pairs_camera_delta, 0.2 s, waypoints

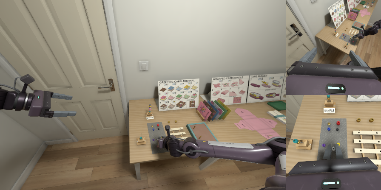R 131 306 677, -14 21 97, 97 -15 18, 13. L -335 47 442, 62 18 77, 59 55 -60, 110. Base. Camera 735, 0 -78 -63

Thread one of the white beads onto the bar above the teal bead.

R: position x=-32 y=-24 z=-28 rotation rx=-0.3 ry=-3.7 rz=-3.0 grip=-12 | L: position x=+0 y=+0 z=+0 | base forward=+0 left=+0 turn_left=+0.0
